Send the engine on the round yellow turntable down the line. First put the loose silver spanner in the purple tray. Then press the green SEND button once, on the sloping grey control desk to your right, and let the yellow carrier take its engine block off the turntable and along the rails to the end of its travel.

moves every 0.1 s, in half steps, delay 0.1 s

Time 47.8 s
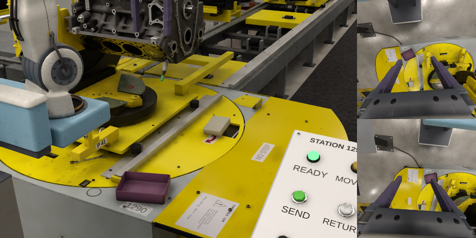C525 R482571525500600500413500549080e428494477 L396558587500600500413500549080e352494528

hold
R500502500 L500502500
R500506500e500506500 L500506500e500506500
R500514500e500514500 L500514500e500514500
R500522500e500524500 L500522500e500524500
R500530500e500532500 L500530500e500532500
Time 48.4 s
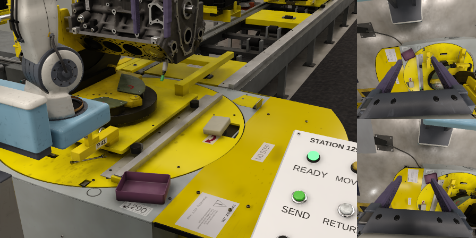C525 R482572525500600500413500549080e428495477 L396559587500600500413500549080e352495528

R500538500e500540500 L500538500e500540500
R500546500e500546500 L500546500e500546500
R500552500e500550500 L500552500e500550500
R500560500e500552500 L500560500e500552500
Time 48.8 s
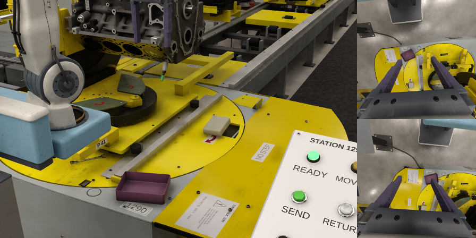C525 R482579525500600500413500549080e428501477 L396567587500600500413500549080e352501528

R500564500e502552502 L500564500e500552500
R500560500e500552500 L500560500e500552500
R500556500e500552500 L500556500e500552500
R500552500e500552500 L500552500e500552500
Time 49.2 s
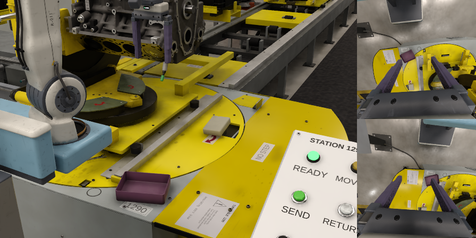C525 R482590525500600500413500549080e428510477 L396577587500600500413500549080e352510528

R500552500e500552500 L500552500e500552500
R500548500e500552500 L500548500e500552500
R500550500e500552500 L500550500e500552500
R500552500e500552500 L500552500e500552500
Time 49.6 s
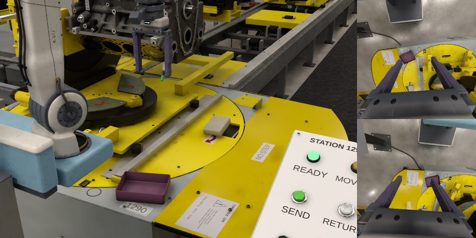C525 R482599525500600500413500549080e428519477 L396586587500600500413500549080e352519528

R500552500e500552500 L500552500e500552500
R500550500e500552500 L500550500e500552500
R500552500e500552500 L500552500e500552500
R500552500e500552500 L500552500e500552500
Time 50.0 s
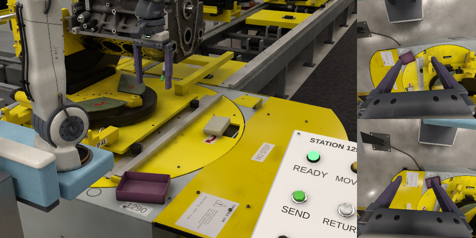C525 R482607525500600500413500549080e428528477 L396595587500600500413500549080e352528528

R498550500e500552500 L500552500e500552500
R500550500e500552500 L500550498e500552500
R500548500e498552498 L500550498e500552500
R500554500e500552500 L500552500e500552500
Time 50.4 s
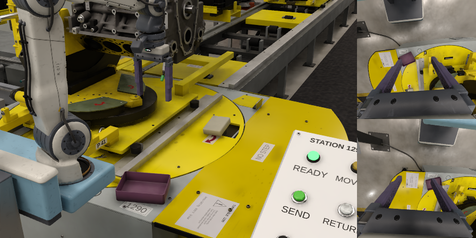C525 R482616525500600500413500549080e428537477 L396604587500600500413500549080e352537528

R500554500e500552500 L500552500e500552500
R500552500e500552500 L498552500e500552500
R500550500e500552500 L498552500e500552500
R500550500e500552500 L500550500e500552500
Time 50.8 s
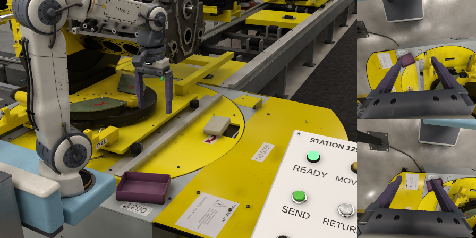C525 R482625525500600500413500549080e428546477 L396613587500600500413500549080e352546528

R500552500e500552500 L500552500e500552500
R500552500e500552500 L500552500e500552500
R500550500e500552500 L500550500e500552500
R500552500e500552500 L500552500e500552500
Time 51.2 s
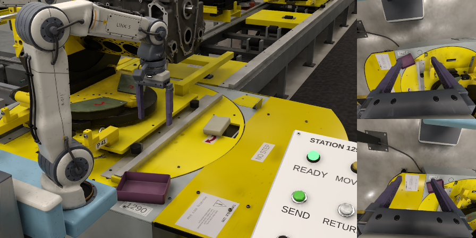C525 R482634525500600500413500549080e428555477 L396622587500600500413500549080e352555528

R500550500e500552500 L500550500e500552500
R500552500e500552500 L500552500e500552500
R500552498e500552500 L500552500e500552500
R500552498e500552500 L500552500e500552500
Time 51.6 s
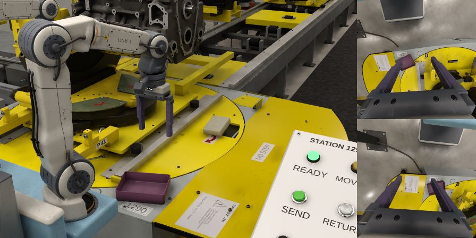C525 R482642525500600500413500549080e428564477 L396630587500600500413500549080e352564528

R500550500e500552500 L500550500e500552500
R500552500e500552500 L500552500e500552500
R500550500e500552500 L500550500e500552500
R498552500e500552500 L500552500e500552500
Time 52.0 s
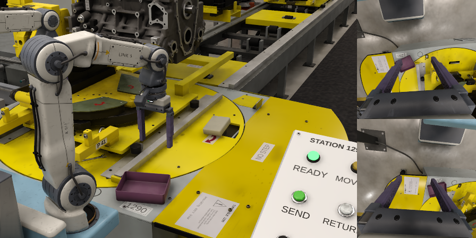C525 R482652525500600500413500549080e428572477 L396639587500600500413500549080e352573528

R498550500e500552500 L500550500e500552500
R500552500e500552500 L500552500e500552500
R500552500e500552500 L500552500e500552500
R500550500e500552500 L500550500e500552500
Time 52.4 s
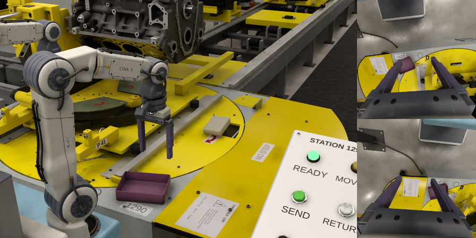C525 R482660525500600500413500549080e428581477 L396647587500600500413500549080e352581528

R500546500e500552500 L500546500e500552500
R500538500e498552498 L500538500e500552500
R500532500e498542498 L500532500e500542500
R500524500e500530500 L500522500e500530500
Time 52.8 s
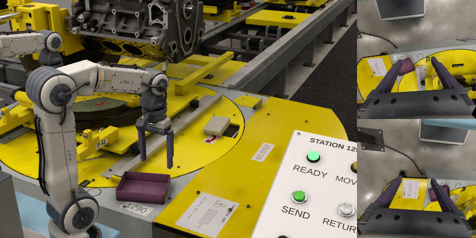C525 R482668525500600500413500549080e428590477 L396656587500600500413500549080e352590528

R500516500e500516500 L500514498e500516500
R500508500 L500508500
hold
hold
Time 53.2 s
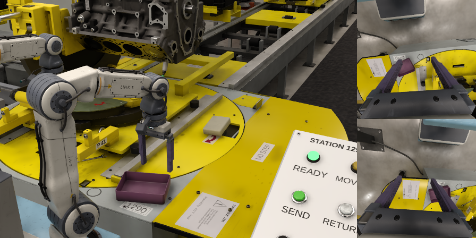C525 R482671525500600500413500549080e428594477 L396658587500600500413500549080e352594528

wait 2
L498508508500502500500
L495518520502504498495
L492534542504508496500
L486548563508510492491
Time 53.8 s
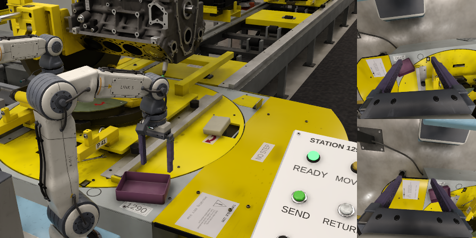C525 R482671525500600500413500549080e428594477 L396659588500600500413500549078e353594529

L483562583510514490500
L480574597512516490495
L478580605514518489500
L478582607514518487495
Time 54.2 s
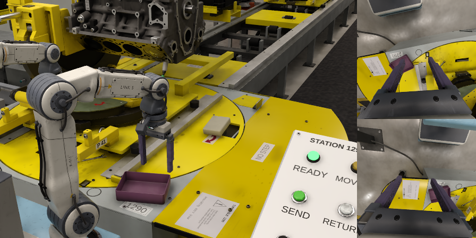C525 R482671525500600500413500549080e428594477 L394667599505600504416502555064e355595534

L478582609514520487500
L476582609514520487495
L476580611514518489500
L474580611514518487496
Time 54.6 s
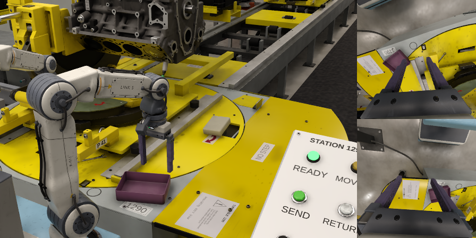C525 R482671525500600500413500549080e428594477 L390681617513599510423504564054e357598547

L474580611514518487500
L474578611514518487500
L474578611514520489500
L474578611514520487496
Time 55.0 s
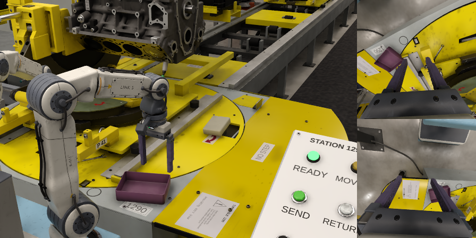C525 R482671525500600500413500549080e428594477 L385697638522596515432504573050e357605563

L476578611514518487500
L476580609514518487500
L480582607514518487500
L482584605514518487500
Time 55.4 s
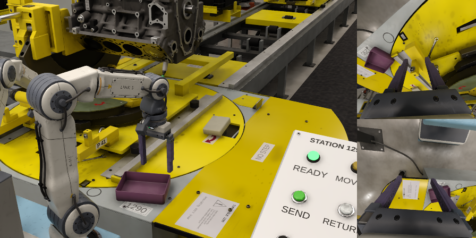C525 R482671525500600500413500549080e428594477 L381710657531593519441503581046e355617580

L486586603514518487500
L490586598514518489500
L495584584512516490500
L503578570510512492500
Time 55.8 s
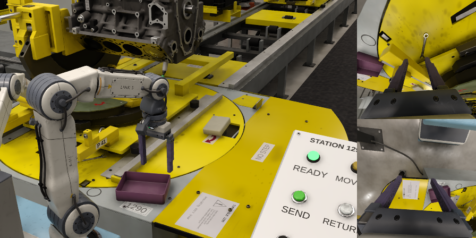C525 R482671525500600500413500549080e428594477 L378725674539590521450501587046e351635595

L508568548508508494500
L511556532
L511538518
L508524510
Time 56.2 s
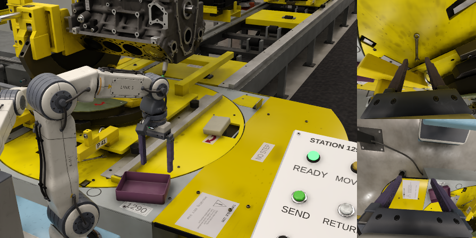C525 R482671525500600500413500549080e428594477 L378737684544587522456499590046e350652603

L506512504
L504508502
hold
hold
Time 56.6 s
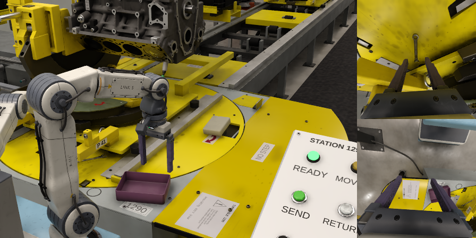C525 R482671525500600500413500549080e428594477 L380740685544587523456499590046e350655604

hold
L502506502500500500497
L508514504500500500495
L516530507
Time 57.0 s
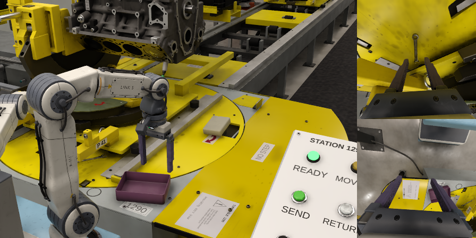C525 R482671525500600500413500549080e428594477 L380741685544587523456499590043e350655604

L524546511500500500496
L531560513
L535566517
L533564515
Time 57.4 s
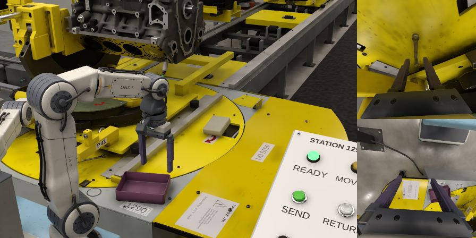C525 R482671525500600500413500549080e428594477 L384749687544587523456499590037e352663605

L529558513
L520546509
L514534505500500500497
L508520504
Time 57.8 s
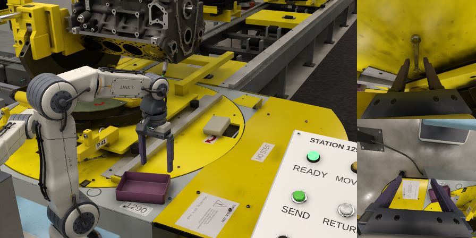C525 R482671525500600500413500549080e428594477 L388758689544587523456499590037e355676606

L504512504
hold
hold
hold
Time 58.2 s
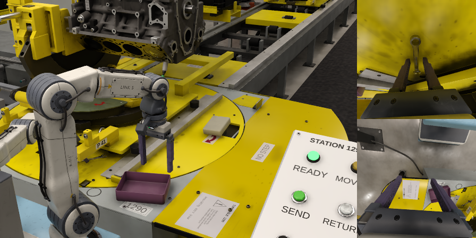C525 R482671525500600500413500549080e428594477 L389760690544587523456499590034e356681606

L500502500500500500466
hold
hold
hold
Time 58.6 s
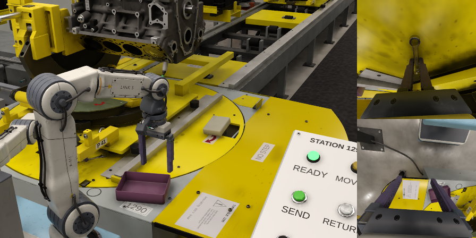C525 R482671525500600500413500549080e428594477 L389760690544587523456499590012e356681606

hold
hold
L494500496
L488498490
L475494479
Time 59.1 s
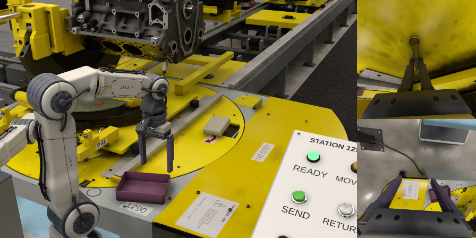C525 R482671525500600500413500549080e428594477 L389760690544587523456499590012e356681606

L465488467
L454480448500502500500
L445474428
L440472406
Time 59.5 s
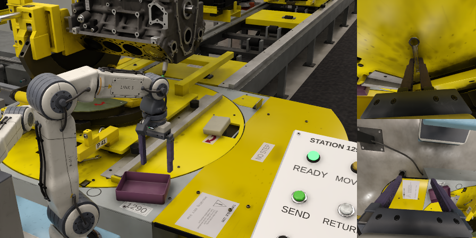C525 R482671525500600500413500549080e428594477 L383759683544587523456499590012e353668606

L440470392500502500500
L448472386498504500500
L461472383
L490474388498506500500
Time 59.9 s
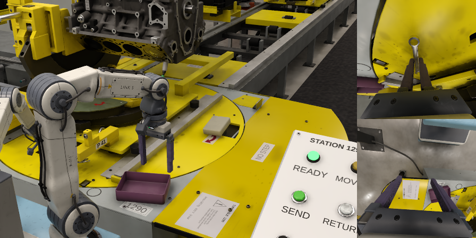C525 R482671525500600500413500549080e428594477 L373754666545587523457498590012e347648601

L520478395
L554482402498506500500
L583484409
L599484414498506500500
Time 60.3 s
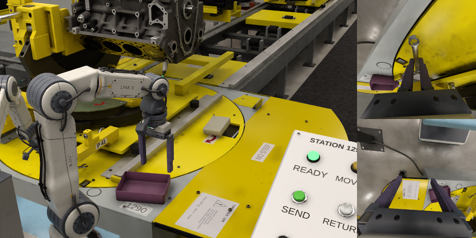C525 R482671525500600500413500549080e428594477 L377750648545587521460499591012e348634595

L607482420498506500500
L611478428
L616472437498506498500
L620466449498506498500
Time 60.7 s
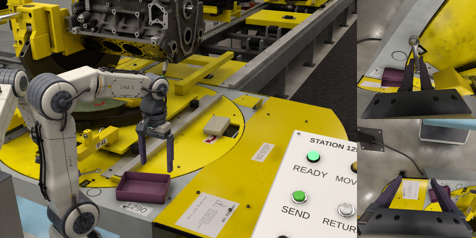C525 R482671525500600500413500549080e428594477 L396747635545587519462499593012e359627589

L623464459498506498500
L627464469500506500500
L629472475500506500500
L631480481
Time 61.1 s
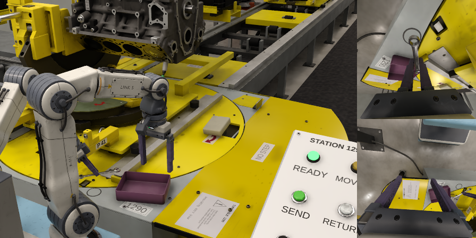C525 R482671525500600500413500549080e428594477 L417741628546587517465500594012e371623583

L634492485500504498500
L634500489
L634504491500504498500
L624506493
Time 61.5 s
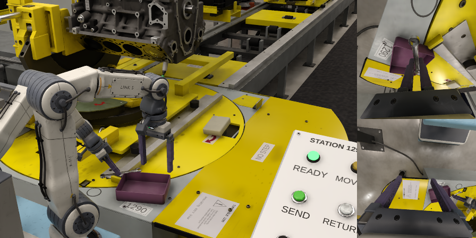C525 R482671525500600500413500549080e428594477 L440740626547587516468500595012e383625579

L608506496
L582504497
L556500498
L532500499
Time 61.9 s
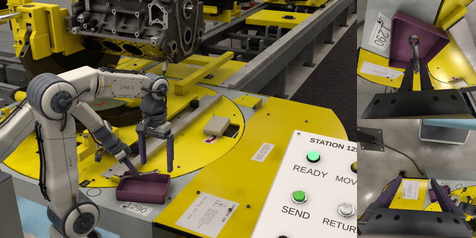C525 R482671525500600500413500549080e428594477 L457741625547587515469500595012e393632577

L514500499500502500500
hold
hold
hold
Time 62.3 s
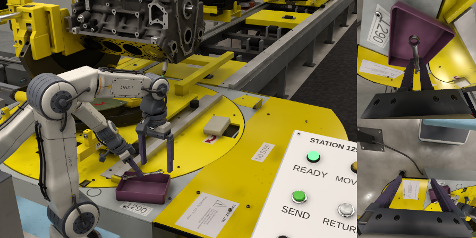C525 R482671525500600500413500549080e428594477 L460741625547587515469500595012e395633577

hold
L500504500
L500512500
L500526500
L500540500
L500554500
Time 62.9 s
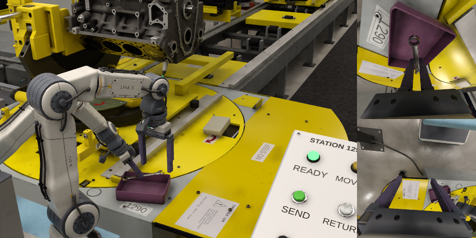C525 R482671525500600500413500549080e428594477 L460743625547587515469500595012e396635577

L500562500
L500562500
L498554500
L500542500
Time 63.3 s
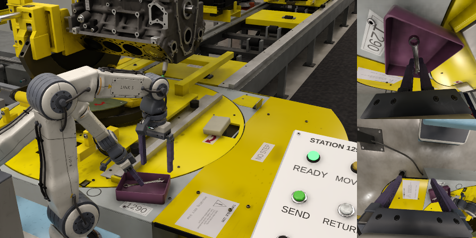C525 R482671525500600500413500549080e428594477 L460753625547587515469501595012e398641580

L500530500
L500518500
L500510500
hold
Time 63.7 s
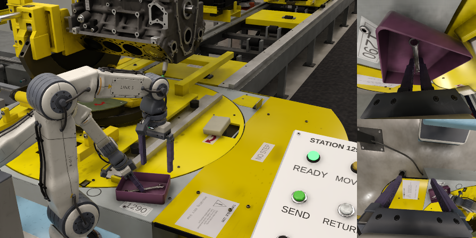C525 R482671525500600500413500549080e428594477 L460759625547587515469500595012e400646581

hold
hold
L500500500500500500518
hold
